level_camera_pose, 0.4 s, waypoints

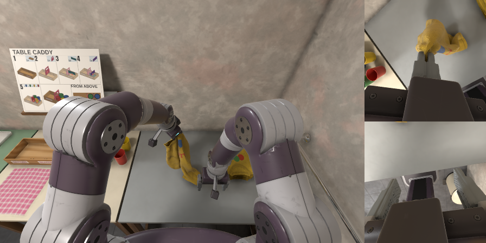R 125 683 302, 0 100 0, 100 0 0, 94. L -39 535 473, 12 91 41, 68 22 -70, 4. Base. Camera 1666, 0 69 72, 100 0 0
R531671326500600500600500500094 L490634368512591541568522430004 B500500500

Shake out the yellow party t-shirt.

L490616371520581556582518445000
